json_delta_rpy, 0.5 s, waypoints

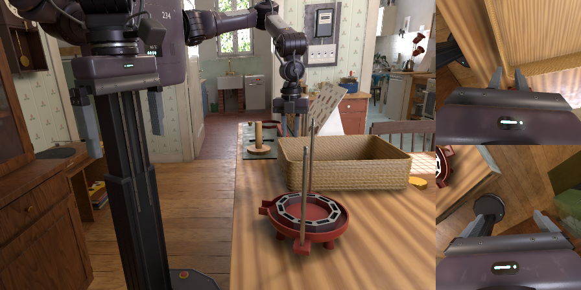R 392 -351 337, 0 0 -100, 0 -100 0, 110. L 441 257 186, 0 0 -100, 98 18 0, 28. Base. Camera 733 -605 447, -54 78 -31, 83 55 -6

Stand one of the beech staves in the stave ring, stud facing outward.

{"right": {"position": {"x": 0.0, "y": 0.8, "z": 0.3}, "rotation": {"roll": -0.1, "pitch": 0.0, "yaw": 0.0}}, "left": {"position": {"x": 23.4, "y": 204.5, "z": 9.1}, "rotation": {"roll": -0.2, "pitch": 0.1, "yaw": 6.9}}}
